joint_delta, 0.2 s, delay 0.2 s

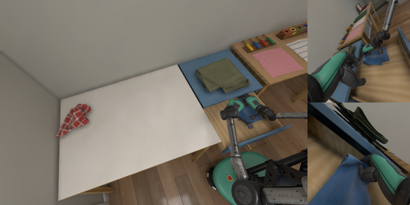R joints 29 10 -76 44 -56 -39 122, 521 -70 698, 45 1 -89, 89 1 45, 8, tips 19 68 107, 21 97 126, 4 84 126, -13 83 121, -27 86 109. L joints 4 37 -20 103 71 -55 -50, 417 141 884, 10 -18 -98, -46 86 -21, 47, tips 15 -16 125, 21 -77 125, 4 -78 125, -13 -78 122, -28 -80 109. Torso joints 382. Base. Camera 158 659 1714, 51 -8 -86, -30 -95 -9

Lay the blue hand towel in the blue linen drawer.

R500500500500500500500521t494477514i500499499m500506500r500508500l501501500 L500500500500500500500499t500500500i500500500m500500500r500501500l500500500 B500500500
